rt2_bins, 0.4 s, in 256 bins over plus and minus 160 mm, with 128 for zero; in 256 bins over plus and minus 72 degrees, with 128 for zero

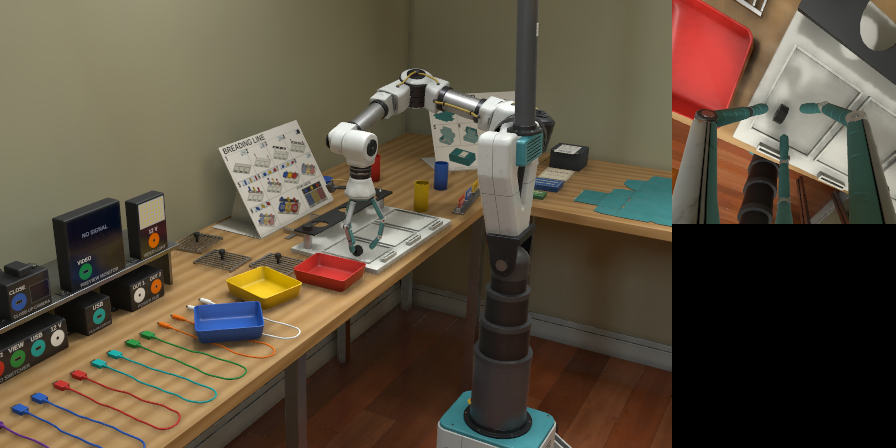R 409 114 899, 1 0 -100, -1 -100 0, 56, tips 0 -34 199, 29 17 199, -30 18 199. Base. Camera -685 2014 1794, 49 -80 -35, -85 -53 0

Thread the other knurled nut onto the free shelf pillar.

0 129 117 127 128 128 128 172 128 128 128 128 128 128 128 128 128 128 128 128
